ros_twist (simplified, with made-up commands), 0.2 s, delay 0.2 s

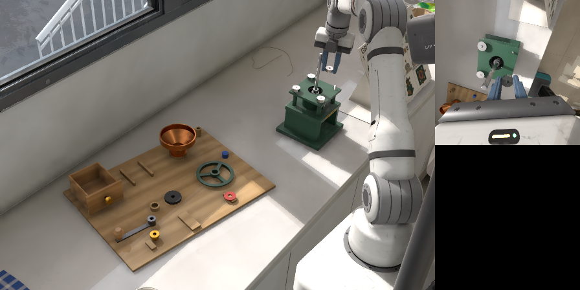R 520 -434 268, 0 2 -100, -93 -35 -1, 25. Base. Camera -281 953 1233, 52 -57 -64, -73 -69 2

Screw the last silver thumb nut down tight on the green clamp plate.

twist: {linear: {x: -0.004, y: -0.047, z: -0.132}, angular: {x: -0.01, y: 0.01, z: 0.10}}
gripper: {position: 0.000}
cmd_vel: {linear: {x: 0.000, y: 0.000}, angular: {z: 0.00}}
